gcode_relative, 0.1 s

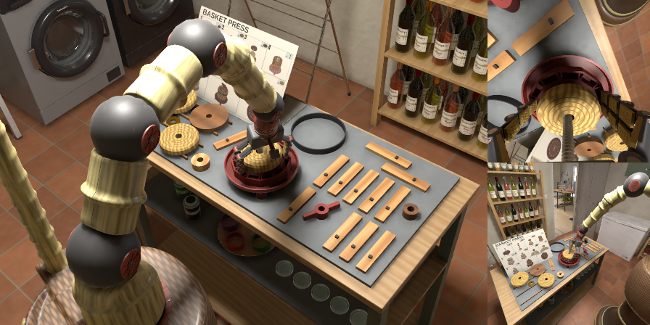R 625 303 98, 9 26 -96, -94 34 0, 128. Base. Camera -109 -673 1315, 40 58 -71, 78 -62 -7

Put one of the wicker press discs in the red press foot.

G91 G1 X0.0 Y0.0 Z0.0 A0.0 B0.0 C0.0 S132.0
